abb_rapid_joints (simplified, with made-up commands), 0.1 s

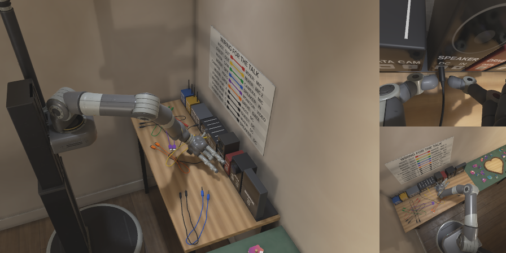R joints 38 78 37 100 41 -58 34, 744 -128 43, 69 -28 -67, -12 -95 27, 15, tips 0 -20 158, 30 122 159, 0 18 160, -30 122 160. Torso joints 925. Base. Camera 155 -1349 1382, 26 72 -64, 94 -35 -1
MoveAbsJ [37.9,78.0,37.3,100.2,41.0,-57.7,34.4], v10, fine, tool0;
g_MoveTo 15.1;
Set_thumb [0.0,-20.2,157.7];
Set_index [30.3,122.2,159.3];
Set_middle [0.0,18.2,160.3];
Set_ring [-30.3,121.9,159.6];
Set_torso [925.1];
Set_base [0.0,0.0,0.0];

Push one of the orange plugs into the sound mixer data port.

MoveAbsJ [38.2,75.8,37.3,102.3,42.1,-56.7,33.2], v100, fine, tool0;
g_MoveTo 15.7;
Set_thumb [0.0,-20.3,157.8];
Set_index [30.3,125.3,156.3];
Set_middle [0.0,18.3,160.2];
Set_ring [-30.3,125.9,156.6];
